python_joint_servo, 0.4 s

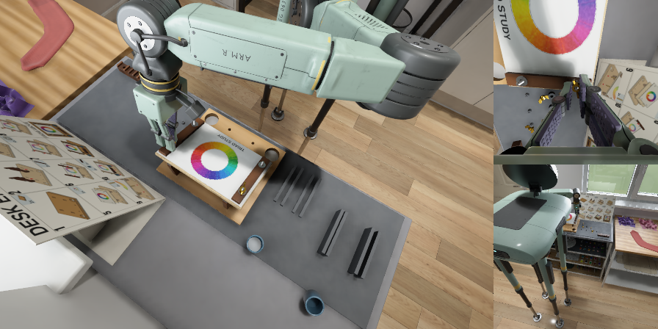R joints -48 110 79 116 82 86 -168, 692 -101 915, 26 1 -97, 96 11 26, 11. Torso joints 592. Base. Camera 807 169 1375, -34 -18 -92, -57 82 5
arm.servo_j([-0.831, 1.911, 1.387, 2.033, 1.438, 1.502, -2.926])
arm.gripper.move(0.011)
torso.move(0.592)
base.move(0.000, 0.000, 0.000)

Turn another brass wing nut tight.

arm.servo_j([-0.825, 1.875, 1.365, 2.036, 1.463, 1.541, -2.127])
arm.gripper.move(0.000)
